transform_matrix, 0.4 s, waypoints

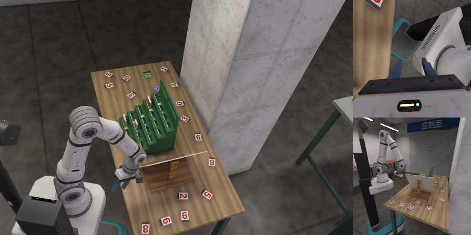R 149 -192 161, -36 30 -88, -62 63 47, 52. Base. Camera -536 -404 1572, 64 0 -77, 13 -99 11
matrix: -0.698 -0.618 -0.363 0.149 -0.715 0.631 0.302 -0.192 0.043 0.470 -0.882 0.161; gripper: 0.052
base: 0.000 0.000 0.000

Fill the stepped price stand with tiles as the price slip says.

matrix: -0.883 -0.466 0.055 0.084 -0.415 0.829 0.374 -0.251 -0.220 0.307 -0.926 0.121
base: 0.000 0.000 -0.001
